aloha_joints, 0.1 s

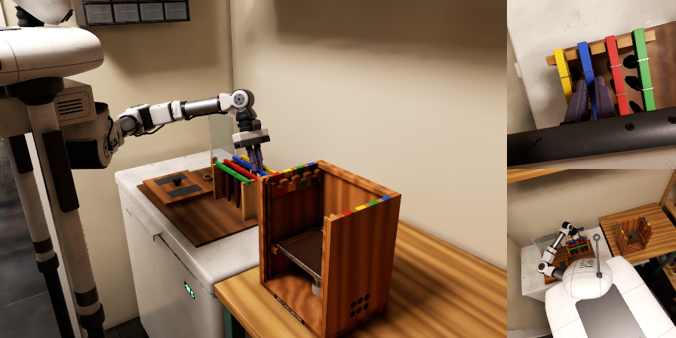R joints -45 86 79 104 78 86 41, 721 -127 1007, -7 -35 -93, -98 18 0, 11. Torso joints 687. Base. Camera -124 -1018 1504, 63 68 -38, 73 -69 -3
[-0.793, 1.496, 1.387, 1.812, 1.355, 1.496, 0.723, 0.10, 0.687, 0.000, 0.000, 0.000]

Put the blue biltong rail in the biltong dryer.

[-0.784, 1.534, 1.345, 1.798, 1.313, 1.526, 0.712, 0.00, 0.687, 0.000, 0.000, 0.000]
